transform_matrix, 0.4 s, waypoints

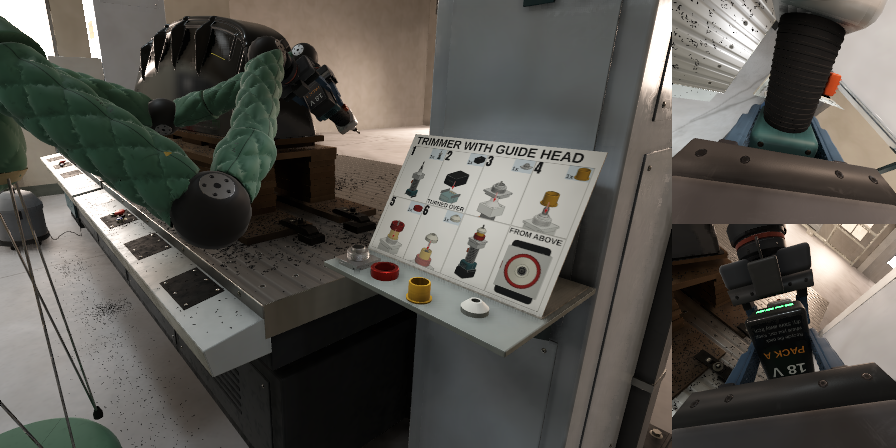R 821 -312 454, 89 20 -42, 43 -67 60, 64. L 869 -310 417, -15 -71 -69, 46 -67 59, 64. Base. Camera 43 -1217 461, 65 69 -30, 73 -69 0
right matrix: 0.161 0.433 0.887 0.821 0.711 -0.674 0.200 -0.312 0.684 0.599 -0.416 0.454; gripper: 0.064
left matrix: 0.874 0.461 -0.153 0.869 0.228 -0.667 -0.709 -0.310 -0.429 0.585 -0.688 0.417; gripper: 0.064
base: 0.000 0.000 0.000

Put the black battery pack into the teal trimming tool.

right matrix: 0.148 0.455 0.878 0.820 0.710 -0.667 0.226 -0.312 0.688 0.591 -0.421 0.453; gripper: 0.054
left matrix: 0.879 0.454 -0.144 0.869 0.229 -0.668 -0.708 -0.310 -0.418 0.589 -0.691 0.419; gripper: 0.054
